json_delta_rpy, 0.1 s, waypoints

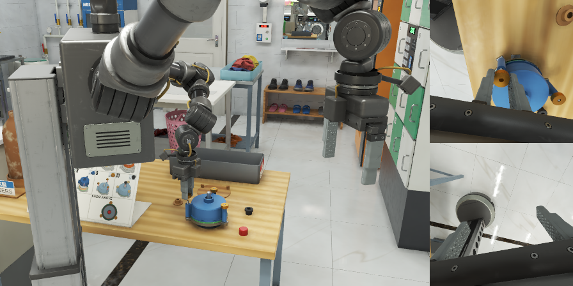R 416 -478 505, 0 0 -100, 0 -100 0, 110. L 288 243 119, 0 0 -100, 71 71 0, 23. Base. Camera 30 -1045 765, 25 91 -33, 96 -26 1

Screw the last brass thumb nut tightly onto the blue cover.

{"right": {"position": {"x": 0.2, "y": 0.4, "z": -0.2}}, "left": {"position": {"x": 0.3, "y": 0.0, "z": -6.3}, "rotation": {"roll": 0.0, "pitch": 0.0, "yaw": -0.7}, "grip": 0.00}, "base": {"forward": -0.4, "left": 0.0, "turn_left": 0.0}}
